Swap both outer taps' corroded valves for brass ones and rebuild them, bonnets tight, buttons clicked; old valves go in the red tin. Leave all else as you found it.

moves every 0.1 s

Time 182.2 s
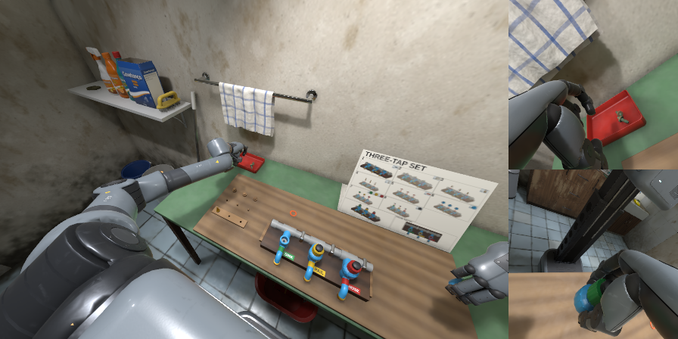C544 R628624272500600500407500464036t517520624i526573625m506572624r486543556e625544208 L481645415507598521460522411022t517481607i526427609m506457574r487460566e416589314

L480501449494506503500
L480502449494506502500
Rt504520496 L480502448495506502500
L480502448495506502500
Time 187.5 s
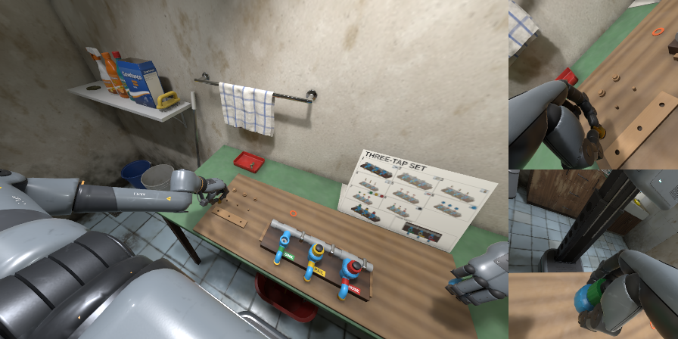C544 R628624272500600500407500464036t516520624i526573625m506572624r486543556e625544208 L464650359500600500434500425000t517467607i524449609m506455567r487459559e388555293

L539469489500511500500
L542477481500512500500
L543487475500511500500
L543494470500510500500
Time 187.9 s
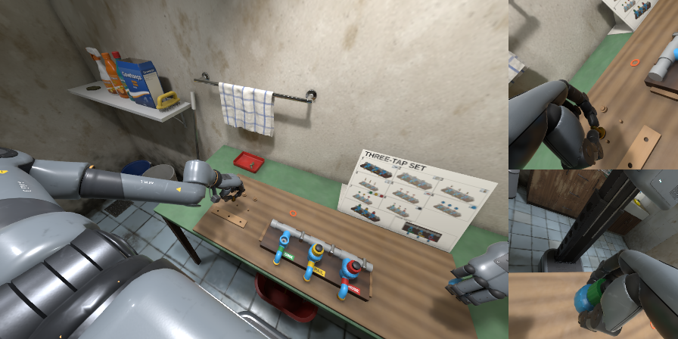C544 R627625272500600500407500464036t516520624i526573625m506572624r486543556e624544208 L481640352499600500423500437000t517467607i524449609m506455567r487459559e391553299

L543498468499510499500
L543499468500510499500
L543499468500510500500
L543499468500510500500
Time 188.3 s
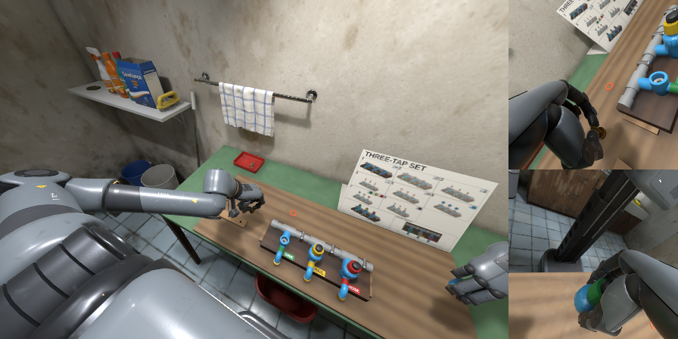C544 R627624272500600500407500464036t516520624i526573625m506572624r486543556e625544208 L500639338500600500414500449000t517467607i524449609m506455567r487459559e395570302

L542500468500510500500
L542500467500510500500
L542500468499510499500
L538502471499509499500
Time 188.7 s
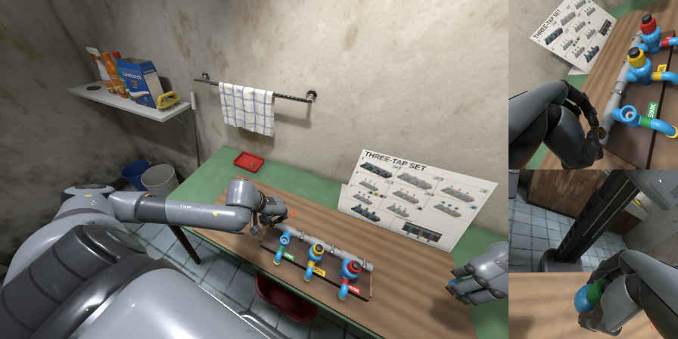C544 R628624272500600500407500464036t516520624i526573625m506572624r486543556e625544208 L519640324500600500407500463000t517467607i524449609m506455567r487459559e407586307

L526508481500506500500
L514512490500503500500
L505509496
hold
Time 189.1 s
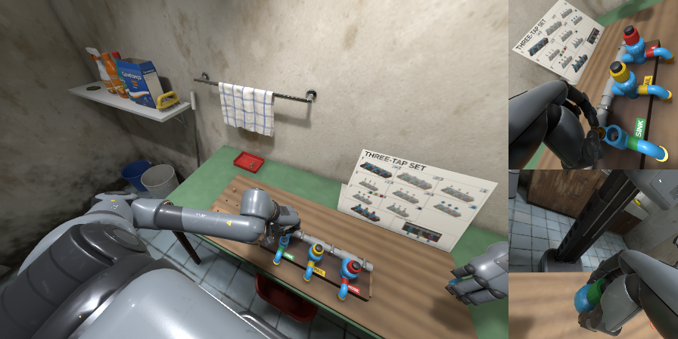C544 R627625272500600500407500464036t516520624i526573625m506572624r486543556e624544208 L526643318499600500405499468000t517467607i524449609m506455567r487459559e413593309

hold
L499500500
L500501500
L502506499
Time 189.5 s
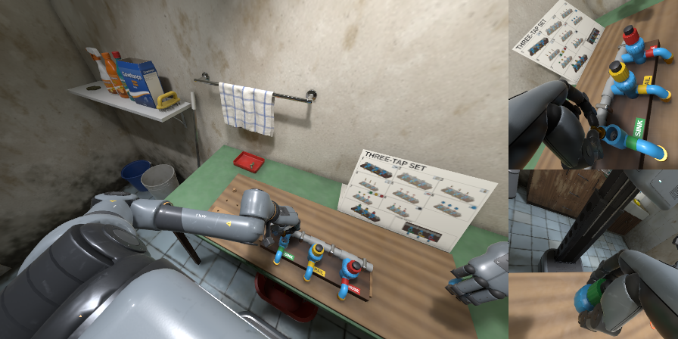C544 R627625272500600500407500464036t516520624i526573625m506572624r486543556e624544208 L526644318500600500405500468000t517467607i524449609m506455567r487459559e413593308

L504512498
L504514499
L503514499
L501515499
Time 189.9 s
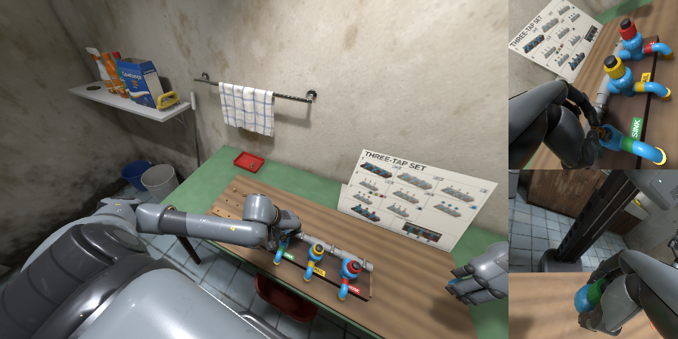C544 R627625272500600500407500464036t516520624i526573625m506572624r486543556e624544208 L528649317500600500405499468000t517467607i524449609m506455567r487459559e415597307

Rt503519496 L500515499
L500512500
L500509500
L500505500
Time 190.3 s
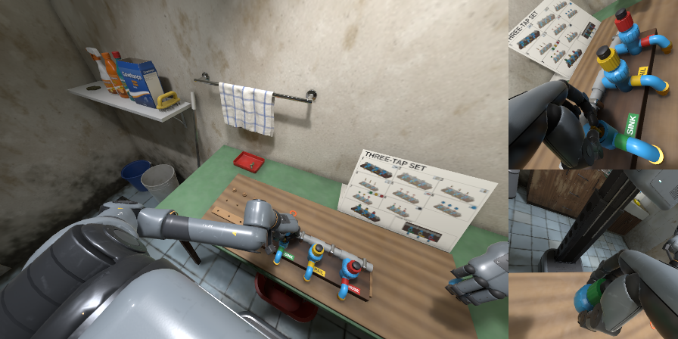C544 R627625272500600500407500464036t517520624i526573625m506572624r486543556e624544208 L528655317500600500405500468000t517467607i524449609m506455567r487459559e416599305

hold
hold
Lt500498500i500502499
Lt500499500i500501500
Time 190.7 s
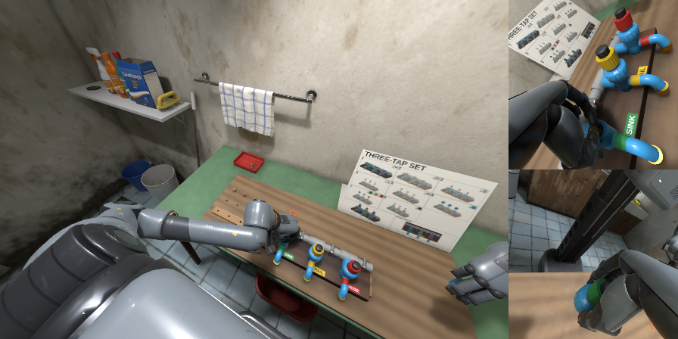C544 R627625272500600500407500464036t517520624i526573625m506572624r486543556e624544208 L528655317500600500405500468000t517468608i524449609m506455567r487459559e416599305

Lt500501500i500499500
L499499500t500502500i500498500
L500493500t500502499i500497500
L501485501t500503500i500497500
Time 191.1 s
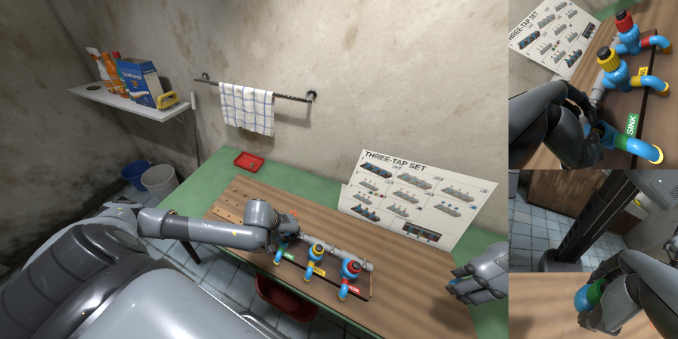C544 R627625272500600500407500464036t517520624i526573625m506572624r486543556e624544208 L528653317500600500405500468002t517470607i524447609m506455567r487459559e416599305

L503476507t500507500i501488500m500500503r500501503
L506473517t501512501i502483499m500501505r500501505
L512482532t501511500i502483499m500500505r500501505
L516494546i501490500m500500504r500500504e519489523
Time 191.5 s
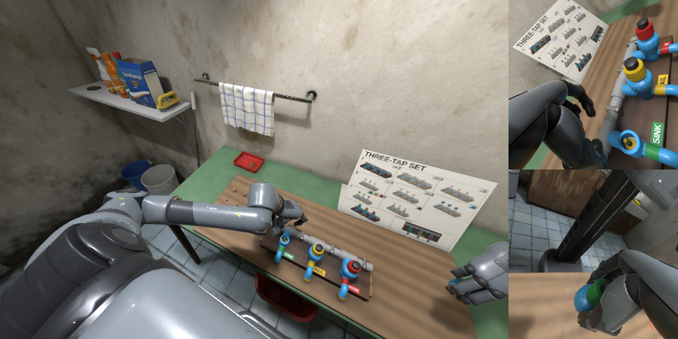C544 R628624272500600500407500464036t517520624i526573625m506572624r486543556e625544208 L532645328500600500405499468023t517482608i526429609m506456572r487460564e418595312

L519499552t500501500m500500503
L519500552t500498500
L518506550r500500501
L516515546
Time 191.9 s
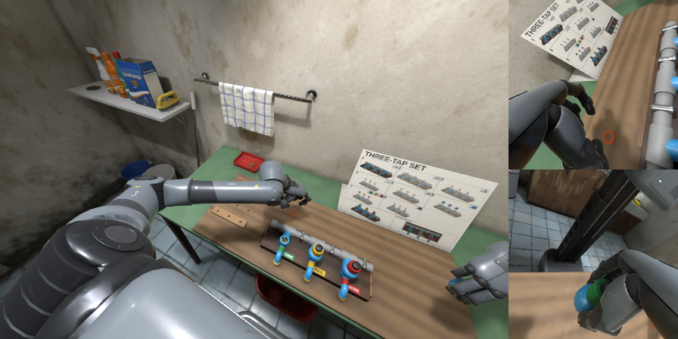C544 R627624272500600500407500464036t517520624i526573625m506572624r486543556e624544207 L540646350499600499405499468023t518481608i526427609m506456575r487460566e429591320

L511530533
L506542519
L502539508
L500529502
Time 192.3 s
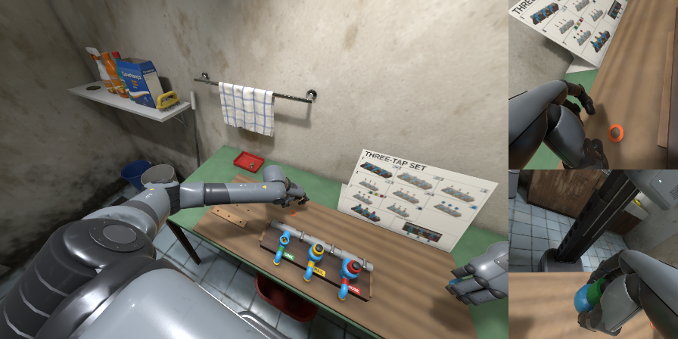C544 R627624272500600500407500464036t517520624i526573625m506572624r486543556e624544207 L543661358499600500405499468023t518481608i526427609m506456575r487460567e437596320

L499516499
hold
hold
hold
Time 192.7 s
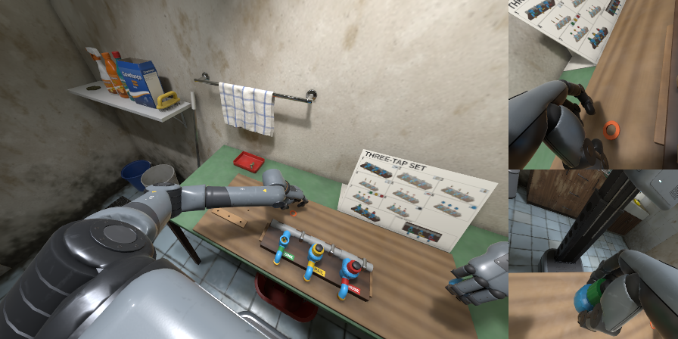C544 R627624272500600500407500464036t517520624i526573625m506572624r486543556e624544208 L543664358500600500405500468023t518481608i526427609m506456575r487460567e438597319

L502508497
L505516495
L504520495
L502520497
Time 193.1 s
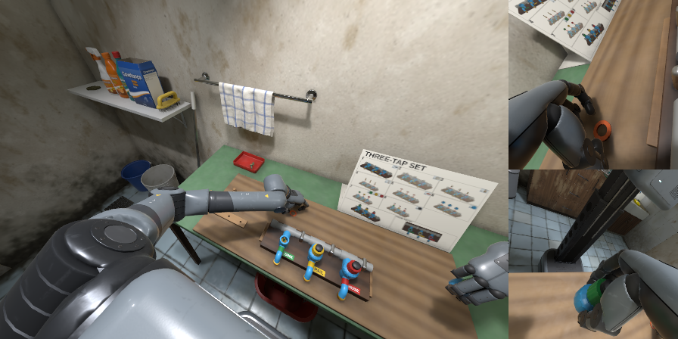C544 R627624272500600500407500464036t517520624i526573625m506572624r486543556e624544208 L544671356499600500405499468023t518481608i526427609m506456575r487460567e440600318

L500516499
L499509500
L500504500
hold
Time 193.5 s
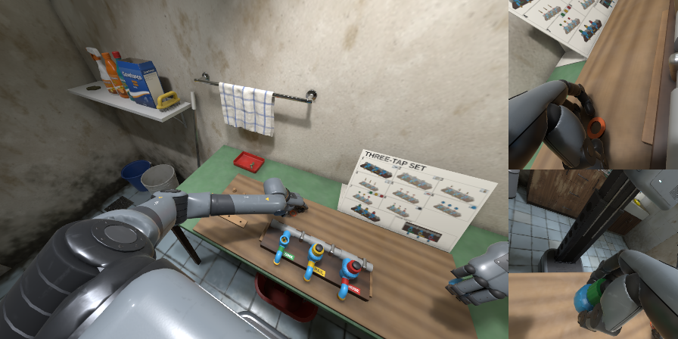C544 R628624272500600500407500464036t517520624i526573625m506572624r486543556e625544208 L545674356500600500405500468023t517481607i526427609m506456575r487460567e442601317

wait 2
L499502500t500495500i500505500
Lt500489500i499510500
Rt501519496i500489498 Lt500498500i500502500
Lt500498499i500501499m500500497r500500497
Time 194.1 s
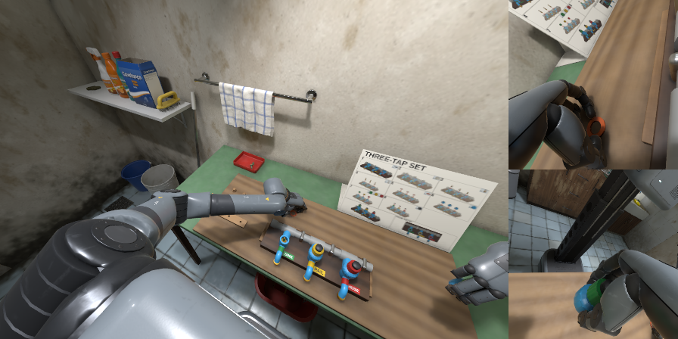C544 R627624272500600500407500464036t517520624i526573625m506572624r486543556e624544208 L544674356500600500405500468014t517475607i526434609m506456575r487460567e441601317

Lt500499499i500500499
Lt500499500m500500497r500500497
Li500502500m500500497r500500497
Lt500498500i500502500m500500497r500500497
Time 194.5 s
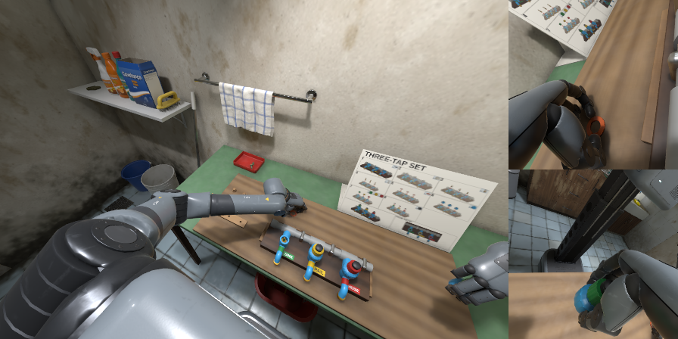C544 R628624272500600500407500464036t516520624i526573625m506572624r486543556e625544208 L544674356500600500405500468013t517474607i526433608m506456570r487460562e441602317

Li500502500m500500497
Lt500498500m500500497r500499498
Li500502500
Li500503500r500499499
L500500500
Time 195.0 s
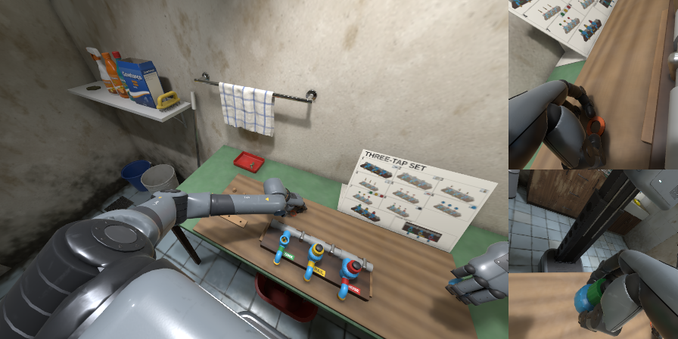C544 R628624272500600500407500464036t516520624i526573625m506572624r486543556e625544208 L544674356500600500405500468013t517474607i526434608m506456567r487459560e441602317

L500495500
L500486500
L500471500t501497499i500503499
L499461499
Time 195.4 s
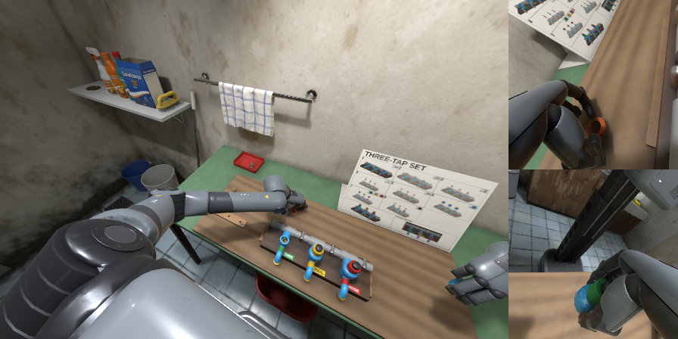C544 R627624272500600500407500464036t516520624i526573625m506572624r486543556e624544207 L544668356500600500405500468012t517474607i526434609m506456567r487459560e439600318

L497454494e486481510
L493452487e482481508
L487462474
L481477461
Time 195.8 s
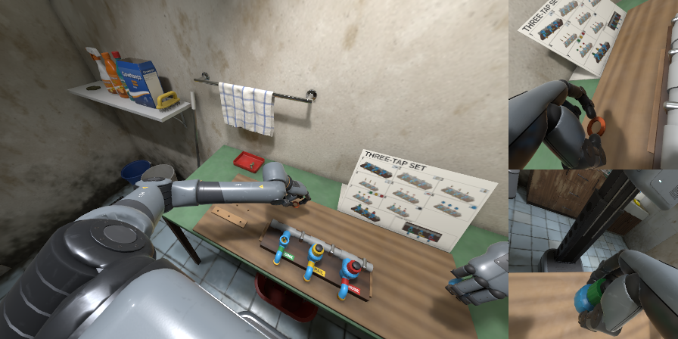C544 R627625272500600500407500464036t516520624i526573625m506572624r486543556e624544207 L541649350500600500405500468012t518474607i526434609m506456567r487459560e431593320

L478490454
Rt503519496 L477498451
L477502451
L479503455
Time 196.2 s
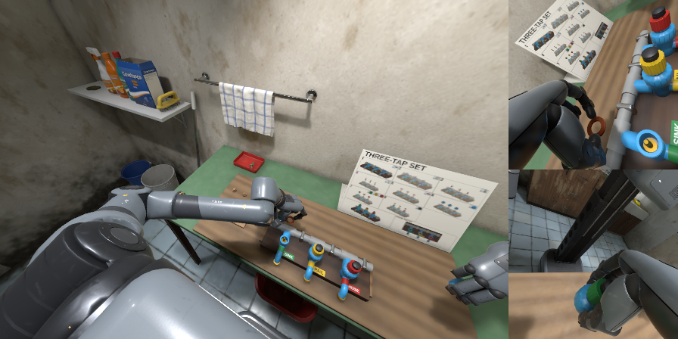C544 R628624272500600500407500464036t517520624i526573625m506572624r486543556e625544208 L532646330500600500405500468012t518474607i526434609m506456567r487459560e419594313

L484502464
L488502476
L494501487
hold
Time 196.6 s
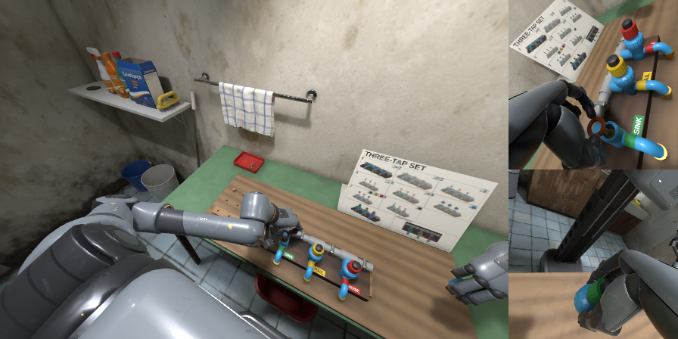C544 R628624272500600500407500464036t517520624i526573625m506572624r486543556e625544208 L526647318500600500405500468012t518474607i526434609m506456567r487459560e413595307

hold
hold
hold
L500506499
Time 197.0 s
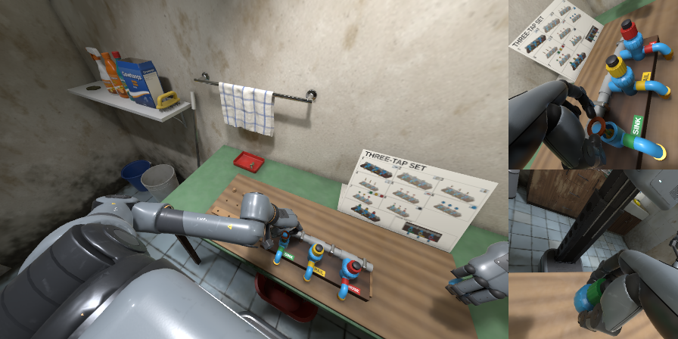C544 R627624272500600500407500464036t517520624i526573625m506572624r486543556e624544208 L526647318500600500405500468012t518474607i526434609m506456567r487459560e413595307

L501512498
L501515498
L501514499
L500511500
